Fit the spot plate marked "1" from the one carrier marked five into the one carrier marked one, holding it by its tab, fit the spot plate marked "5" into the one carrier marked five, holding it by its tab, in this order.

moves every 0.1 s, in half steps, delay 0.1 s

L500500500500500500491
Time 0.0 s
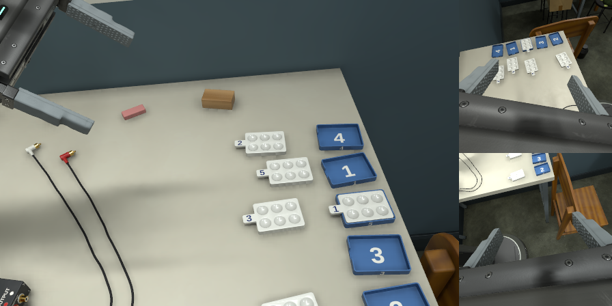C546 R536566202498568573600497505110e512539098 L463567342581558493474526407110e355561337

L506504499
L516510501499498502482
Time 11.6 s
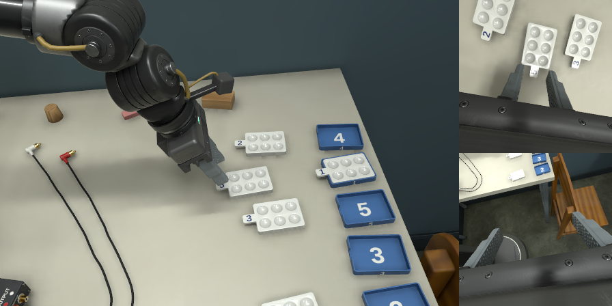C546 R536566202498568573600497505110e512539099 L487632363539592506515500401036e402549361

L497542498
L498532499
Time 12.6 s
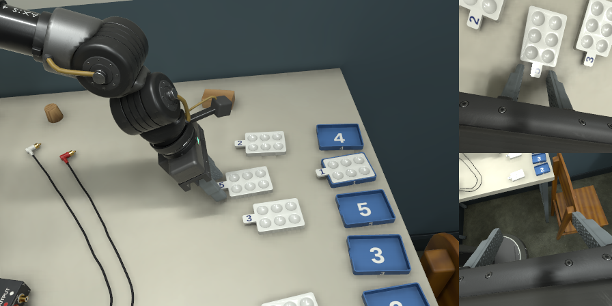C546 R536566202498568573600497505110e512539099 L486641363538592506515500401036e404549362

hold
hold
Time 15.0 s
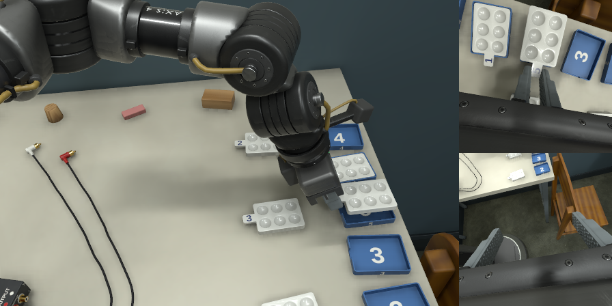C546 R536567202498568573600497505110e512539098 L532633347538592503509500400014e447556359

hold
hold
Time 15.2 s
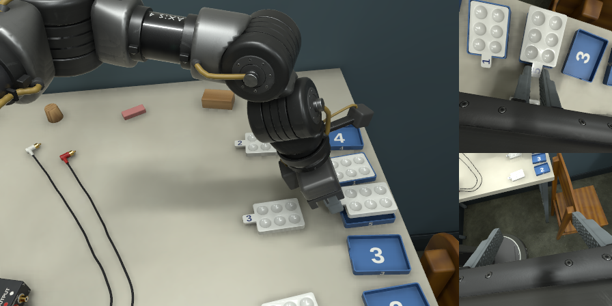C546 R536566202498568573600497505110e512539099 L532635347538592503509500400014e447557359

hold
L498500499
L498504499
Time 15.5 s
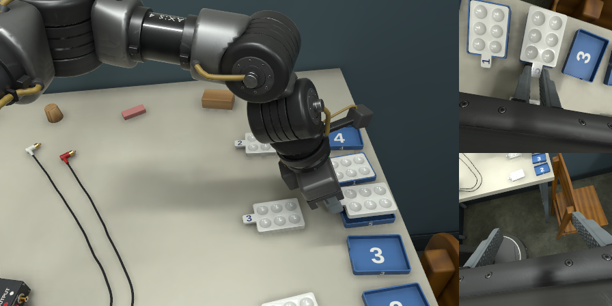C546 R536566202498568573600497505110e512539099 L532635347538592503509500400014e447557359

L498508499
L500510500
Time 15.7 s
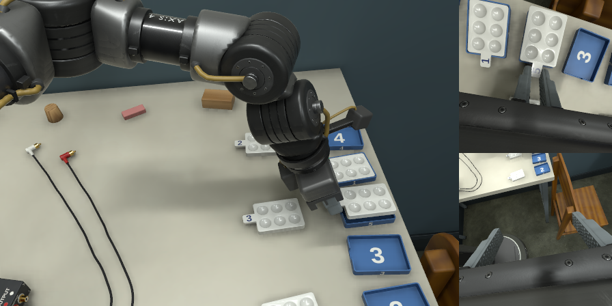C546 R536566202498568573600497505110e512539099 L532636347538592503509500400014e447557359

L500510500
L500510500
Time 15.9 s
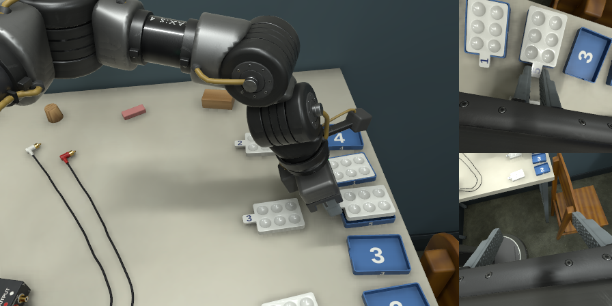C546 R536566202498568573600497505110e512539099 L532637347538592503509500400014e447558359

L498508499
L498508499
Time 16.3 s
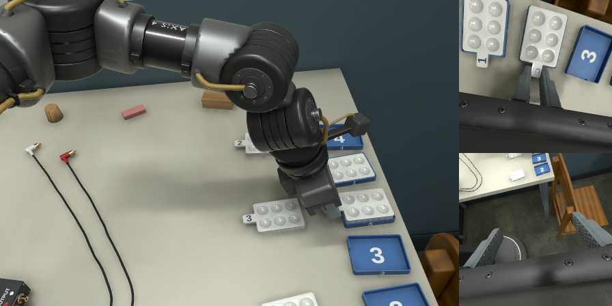C546 R536566202498568573600497505110e512539099 L532639347538592503509500400014e447558358

L501506498
hold
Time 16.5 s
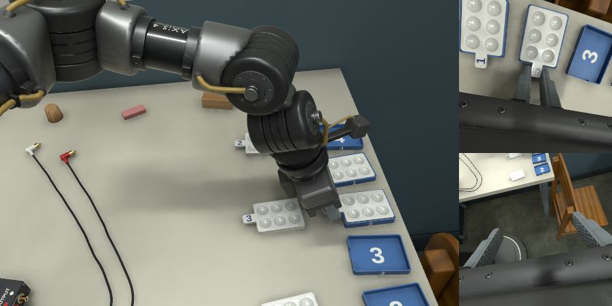C546 R536566202498568573600497505110e512539099 L532640347538592503509500400014e448559358

hold
L498500499500500500522
hold
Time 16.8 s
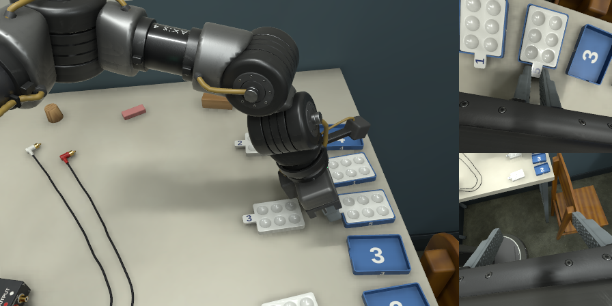C546 R536566202498568573600497505110e512539099 L532640347539592503509500400014e448559358

hold
hold
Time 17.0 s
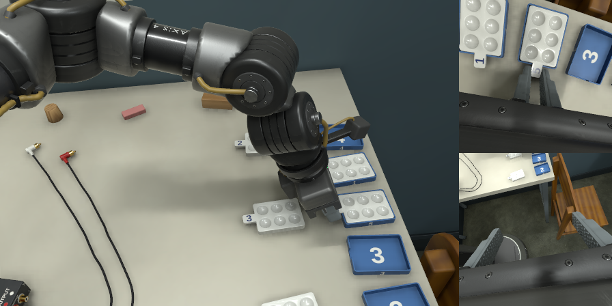C546 R536566202498568573600497505110e512539099 L532640347538592503509500400021e448559358

hold
hold
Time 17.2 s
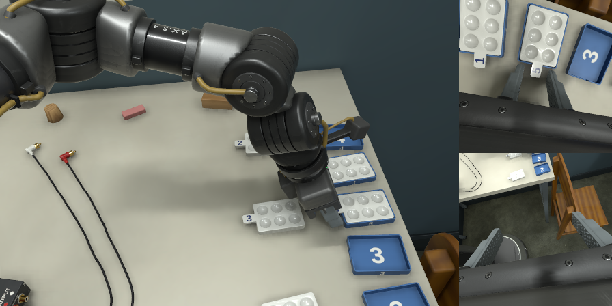C546 R536566202498568573600497505110e512539099 L532640347538592503509500400036e448559358

L500498500
L500490500
L500476500
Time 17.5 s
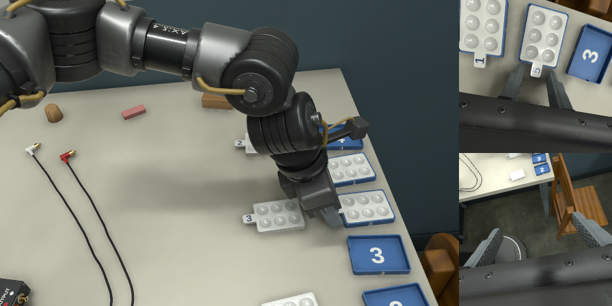C546 R536566202498568573600497505110e512539099 L532640347538592503509500400036e448559358

L498458499
L497442498
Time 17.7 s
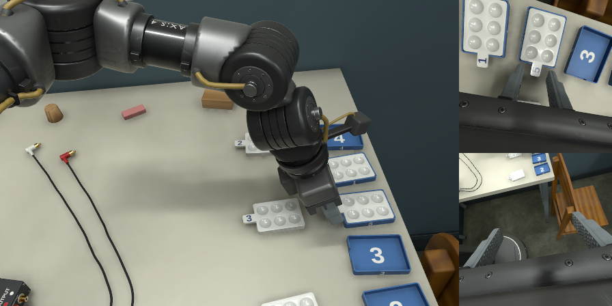C546 R536566202498568573600497505110e512539099 L532637347539592503509500400036e447558358

L486426492
L477418483
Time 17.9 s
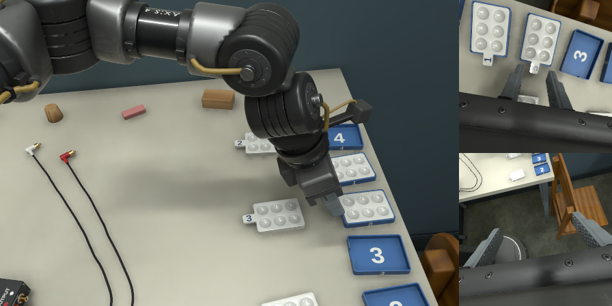C546 R536566202498568573600497505110e512539099 L531631347539592503509500400036e446556359

L465424476
L460434470
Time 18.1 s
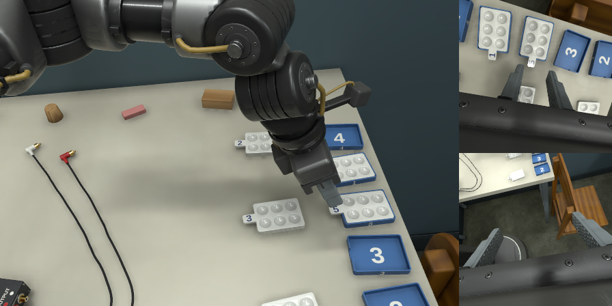C546 R536566202498568573600497505110e512539099 L528622345539592503509500400036e444554360

L461446471
L467460477
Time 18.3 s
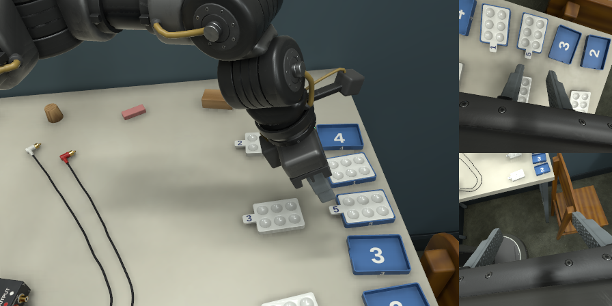C546 R536566202498568573600497505110e512539099 L524616342539592503509500400036e442552360

L476472482
L484482488
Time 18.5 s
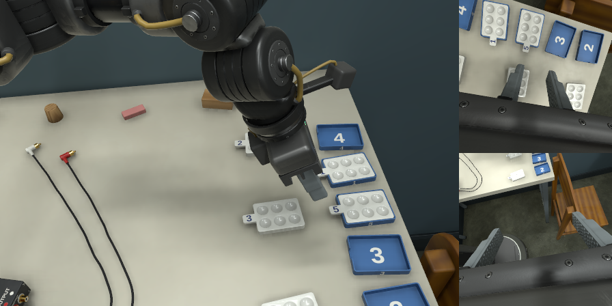C546 R536566202498568573600497505110e512539099 L521612340539592504509500400036e440551361

L492490495
L497496498
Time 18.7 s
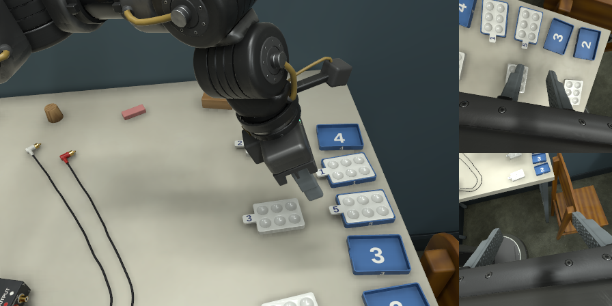C546 R536566202498568573600497505110e512539099 L520610339539592503509500400036e439550361

hold
hold
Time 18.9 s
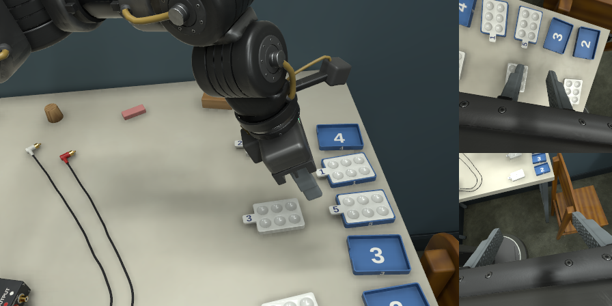C546 R536566202498568573600497505110e512539099 L519610339539592503509500400036e439550361

hold
hold
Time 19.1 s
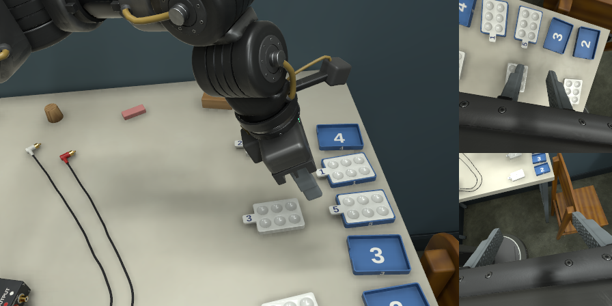C546 R536566202498568573600497505110e512539099 L520610339539592503509500400036e439550361

hold
hold
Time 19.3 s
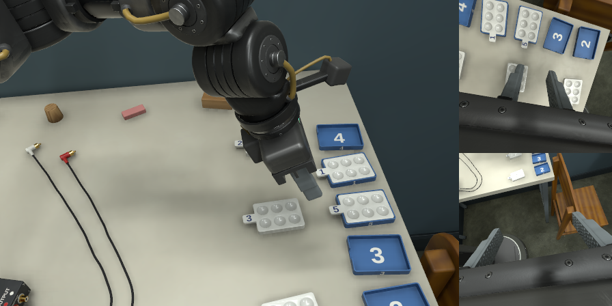C546 R536566202498568573600497505110e512539099 L519610339539592503509500400036e439550361

hold
hold
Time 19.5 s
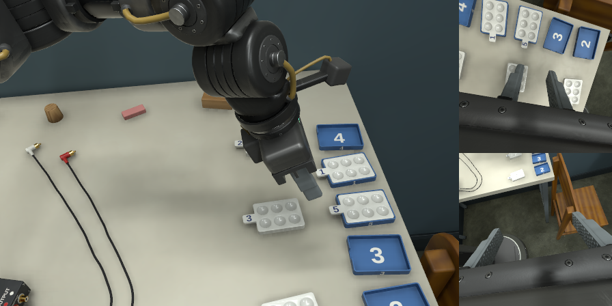C546 R536566202498568573600497505110e512539099 L519610339538592503509500400036e439550361

done
